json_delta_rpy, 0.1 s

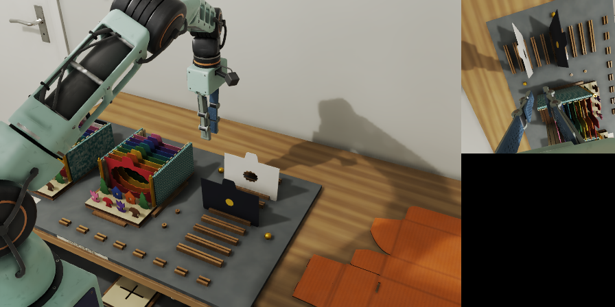R 660 22 995, 0 0 -100, -100 1 0, 26. Base. Camera -228 -503 1620, 73 38 -56, 46 -89 0

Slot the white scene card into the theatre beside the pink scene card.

{"arm": {"position": {"x": 2.6, "y": -21.5, "z": -1.5}}}
